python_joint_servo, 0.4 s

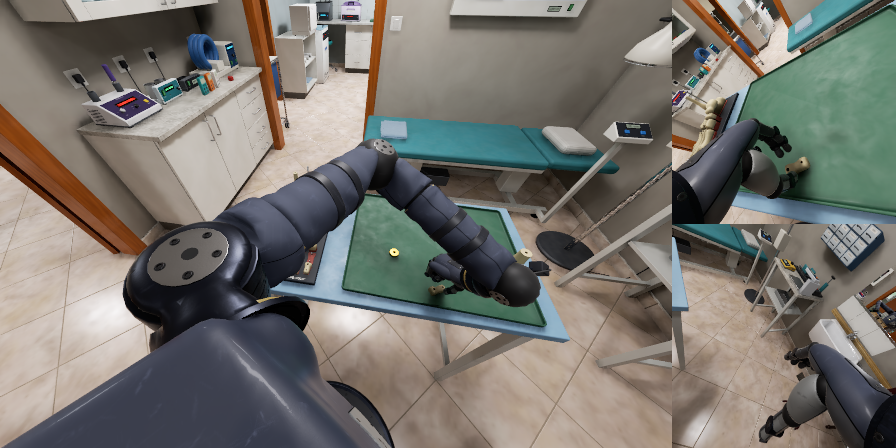R joints 40 124 -41 121 100 -45 23, 384 -493 285, 0 0 -100, 99 -17 0, 96, tips 15 -12 123, 21 106 124, 4 106 125, -13 107 122, -28 104 102. L joints 86 17 -109 99 65 -103 151, 496 102 53, 0 0 -100, -41 -91 0, 28, tips 15 -25 125, 24 -69 125, 6 -69 125, -10 -41 66, -21 -39 60. Torso joints 721. Base. Head 51 48. Camera 100 61 591, 43 52 -74, 77 -63 0
right.servo_j([0.695, 2.164, -0.720, 2.110, 1.753, -0.787, 0.397])
right.gripper.move(0.096)
right.move_thumb(0.015, -0.012, 0.123)
right.move_index(0.021, 0.106, 0.124)
right.move_middle(0.004, 0.106, 0.125)
right.move_ring(-0.013, 0.107, 0.122)
right.move_little(-0.028, 0.104, 0.102)
left.servo_j([1.500, 0.294, -1.900, 1.731, 1.127, -1.802, 2.639])
left.gripper.move(0.028)
left.move_thumb(0.015, -0.025, 0.125)
left.move_index(0.024, -0.069, 0.125)
left.move_middle(0.006, -0.069, 0.125)
left.move_ring(-0.010, -0.041, 0.066)
left.move_little(-0.021, -0.039, 0.060)
torso.move(0.721)
base.move(0.000, 0.000, 0.000)
head.move(0.884, 0.831)

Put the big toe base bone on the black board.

right.servo_j([0.695, 2.164, -0.721, 2.110, 1.753, -0.787, 0.397])
left.servo_j([1.461, 0.287, -1.922, 1.707, 1.088, -1.774, 2.639])
left.move_middle(0.006, -0.068, 0.125)
left.move_little(-0.021, -0.040, 0.059)
head.move(0.882, 0.831)
